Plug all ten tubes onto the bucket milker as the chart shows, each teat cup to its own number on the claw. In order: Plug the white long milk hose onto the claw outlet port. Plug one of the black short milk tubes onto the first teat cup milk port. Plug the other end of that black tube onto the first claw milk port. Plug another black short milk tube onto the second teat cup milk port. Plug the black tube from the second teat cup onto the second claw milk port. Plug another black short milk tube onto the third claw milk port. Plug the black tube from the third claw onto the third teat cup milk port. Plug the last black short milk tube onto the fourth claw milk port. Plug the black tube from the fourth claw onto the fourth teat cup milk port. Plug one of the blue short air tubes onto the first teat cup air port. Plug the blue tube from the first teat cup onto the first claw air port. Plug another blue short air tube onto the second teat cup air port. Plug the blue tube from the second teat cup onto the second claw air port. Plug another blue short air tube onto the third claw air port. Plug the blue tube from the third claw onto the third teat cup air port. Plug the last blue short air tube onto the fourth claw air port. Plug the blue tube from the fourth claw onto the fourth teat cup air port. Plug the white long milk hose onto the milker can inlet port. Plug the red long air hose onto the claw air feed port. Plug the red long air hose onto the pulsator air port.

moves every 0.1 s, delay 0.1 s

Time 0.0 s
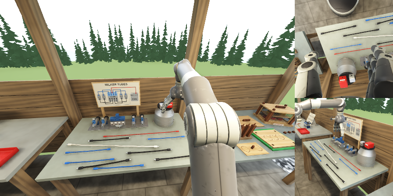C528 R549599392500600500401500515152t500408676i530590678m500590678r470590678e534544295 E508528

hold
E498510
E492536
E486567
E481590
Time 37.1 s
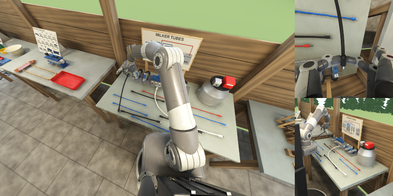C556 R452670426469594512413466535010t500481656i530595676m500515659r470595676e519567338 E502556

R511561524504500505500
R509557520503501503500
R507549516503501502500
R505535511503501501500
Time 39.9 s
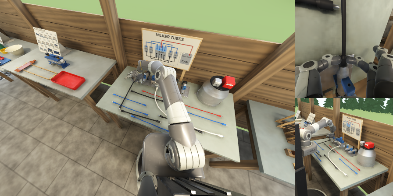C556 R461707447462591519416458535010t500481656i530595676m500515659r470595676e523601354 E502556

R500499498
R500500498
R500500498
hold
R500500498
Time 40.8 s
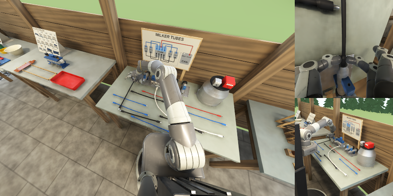C556 R461707446462591519416458535010t500481657i530595676m500515659r470595676e523599353 E502556

Rt500498500m500501500
Rt500497499m500502499
Rt500496500m500503499
Ri500502499m500504499r500502499
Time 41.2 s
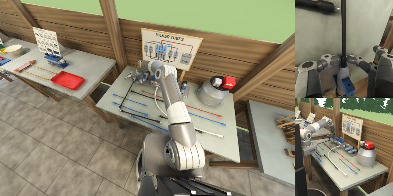C556 R461707446462591519416458535016t500478657i530595676m500518660r470595676e524599353 E502556

Rt500499500
R501498499i500513493m500502500r500513493
R502491495t500500501i500517491m500501501r500520489
R503482490499502500500i500521487r500517490
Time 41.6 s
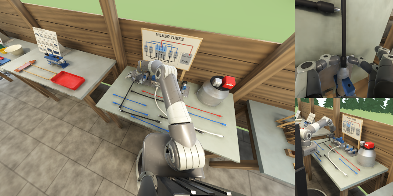C556 R461706445462591519416458535021t500476656i530603672m500521659r470603672e524598353 E502556

R500470482495508498500i500516489r500513491
R495463474490515496500t500499500i500511492m500502500r500510492
R488463467487524495500t500499500i500506495r500508494
R486470465485532496500r500505496
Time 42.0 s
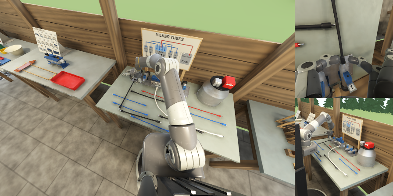C556 R460693436468593516423464552023t500476657i530622659m500522660r470621660e522584348 E502556

R486482468485536497500
R488492471487537498500i500501499
R488498473488538498500r500503497
R489499474489537499500
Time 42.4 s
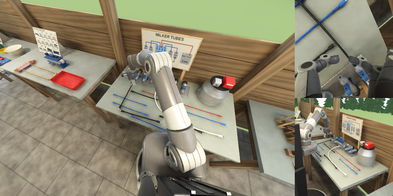C556 R455687424477597512456479587024t500475657i530624658m500523660r470622660e509571338 E502556

R489500475490537499500
R489500475491538498500
R489500474492538498500
R489499475493537497500
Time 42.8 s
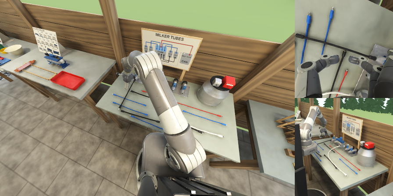C556 R450686411485599508520495598025t500475657i530624657m500523660r470622659e498567331 E502556

R490500475493537497500
R489500475493538497500
R489500474494538497500
R489500474496538497500
